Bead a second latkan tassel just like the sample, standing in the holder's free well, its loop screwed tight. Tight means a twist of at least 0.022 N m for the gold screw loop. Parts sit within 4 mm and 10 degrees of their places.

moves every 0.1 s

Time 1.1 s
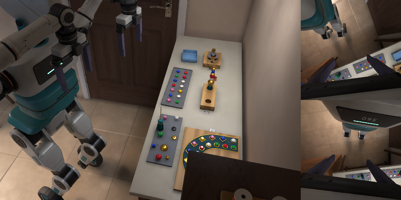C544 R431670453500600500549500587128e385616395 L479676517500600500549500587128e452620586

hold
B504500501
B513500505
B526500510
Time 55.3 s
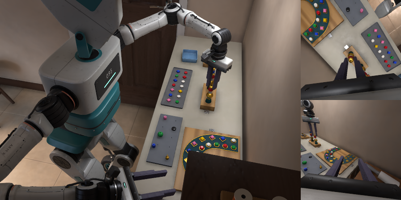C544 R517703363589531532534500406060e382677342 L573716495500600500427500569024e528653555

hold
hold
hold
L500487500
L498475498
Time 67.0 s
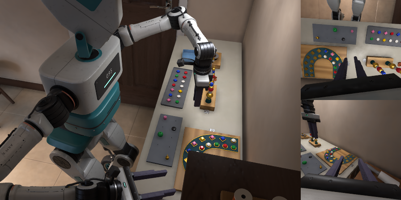C544 R517703364589531532534500406060e382676342 L550711461500600500506500600026e533648533

L483509476500518500500
L482509476500518500500
L483509475500519500500
L484509475499519500500e500502479
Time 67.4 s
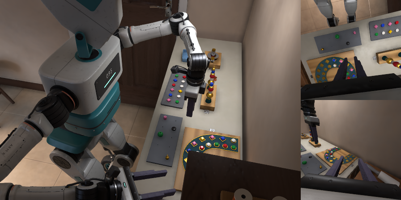C544 R517703363589531532534500406060e382676342 L543715450500600501534499594026e534650524

L483510475499518501500
L483509476500518501500
L484509476500518500500
L483509476500518500500
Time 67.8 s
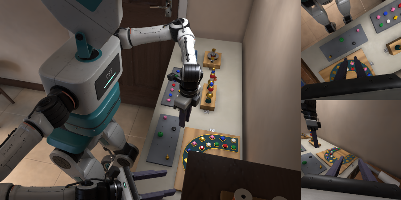C544 R517703363589531532534500406060e382677342 L535719439500600501559500581026e533652513

L483509475499519500500
L483509475499519500500
L483510476500518500500e494503476
L483510476500518500500
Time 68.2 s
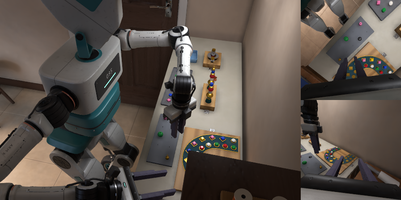C544 R517703364589531532534500406060e382677342 L528723428500600500580500560026e532655502

L484509476499518500500
L484510476499518500500
L486514478500517500500
L488518482500515500500
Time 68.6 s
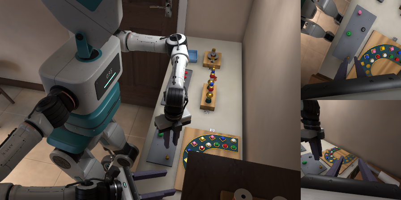C544 R517703363589531532534500406060e382677342 L521728417500600501593500536026e528658492

L492521489499509500500
L496521495
L498513498
hold
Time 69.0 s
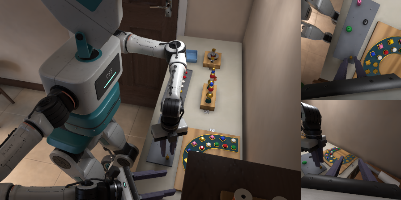C544 R517703364589531532534500406060e382677342 L518736414499600500596501528026e527663488

hold
hold
hold
hold
L501511500
